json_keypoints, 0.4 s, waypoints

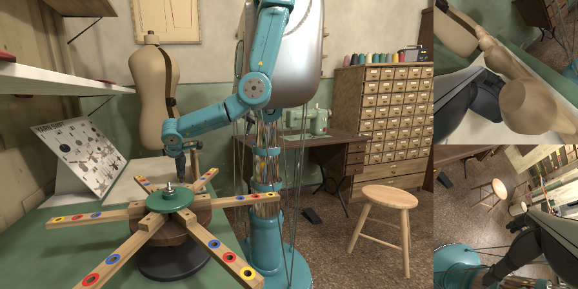R 2 -254 79, 3 28 -96, -100 -4 -4, 96, tips 15 -12 123, 21 106 124, 4 106 125. L 366 165 27, 0 0 -100, -21 98 0, 26, tips 15 -26 125, 24 -67 126, 6 -67 126. Base. Camera 204 900 329, 2 -97 -24, -100 -1 -5
{"right": {"points": [-1.6, -288.0, 194.4, 59.5, -252.0, 81.5, -56.4, -256.3, 77.1], "thumb": [15.1, -12.0, 123.1], "index": [21.2, 105.6, 124.2], "middle": [4.1, 106.3, 125.3]}, "left": {"points": [365.0, 164.5, 146.9, 360.6, 187.7, 27.0, 370.5, 142.5, 26.8], "thumb": [15.2, -25.5, 124.9], "index": [23.9, -66.6, 126.0], "middle": [6.3, -66.9, 125.9]}, "base": [0.0, 0.0, 0.000]}

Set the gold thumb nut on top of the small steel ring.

{"right": {"points": [-1.5, -287.9, 194.4, 59.5, -251.9, 81.5, -56.3, -256.2, 77.1], "thumb": [15.0, -12.0, 123.1]}, "left": {"points": [365.0, 164.9, 146.6, 362.3, 179.8, 26.6, 368.5, 151.2, 26.5], "thumb": [16.3, -36.5, 121.6], "index": [22.9, -61.6, 124.0], "middle": [6.3, -62.9, 123.9]}}
